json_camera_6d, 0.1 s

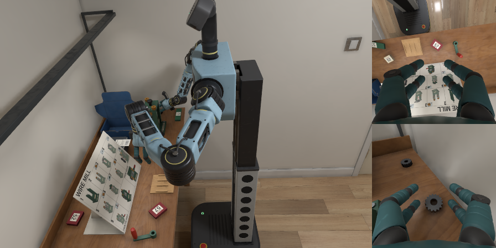R -188 -122 1949, -69 17 71, 54 -54 65, 58, tips 18 -37 131, 19 37 131, -19 37 131, -19 -37 131. L -160 131 1121, 9 80 59, -19 59 -78, 37, tips 19 27 131, 19 -26 131, -19 -26 131, -19 26 131. Base. Camera 1897, -8 -80 -59
{"right": {"position": [-0.188, -0.122, 1.949], "rotation": [-0.493, -0.826, -0.275, 0.536, -0.537, 0.652], "gripper": 0.058, "thumb": [0.018, -0.037, 0.131], "index": [0.019, 0.037, 0.131], "middle": [-0.019, 0.037, 0.131], "ring": [-0.019, -0.037, 0.131]}, "left": {"position": [-0.160, 0.131, 1.121], "rotation": [0.978, 0.041, -0.204, -0.188, 0.594, -0.782], "gripper": 0.037, "thumb": [0.019, 0.027, 0.131], "index": [0.019, -0.026, 0.131], "middle": [-0.019, -0.026, 0.131], "ring": [-0.019, 0.026, 0.131]}, "base": [0.000, 0.000, 0.000]}

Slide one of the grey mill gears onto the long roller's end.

{"right": {"position": [-0.195, -0.110, 1.962], "rotation": [-0.493, -0.825, -0.275, 0.536, -0.537, 0.651], "gripper": 0.058, "thumb": [0.018, -0.037, 0.131], "index": [0.019, 0.037, 0.131], "middle": [-0.019, 0.037, 0.131], "ring": [-0.019, -0.037, 0.131]}, "left": {"position": [-0.160, 0.131, 1.121], "rotation": [0.978, 0.040, -0.205, -0.188, 0.595, -0.781], "gripper": 0.037, "thumb": [0.019, 0.027, 0.131], "index": [0.019, -0.026, 0.131], "middle": [-0.019, -0.027, 0.132], "ring": [-0.019, 0.026, 0.131]}, "base": [0.000, 0.000, 0.000]}
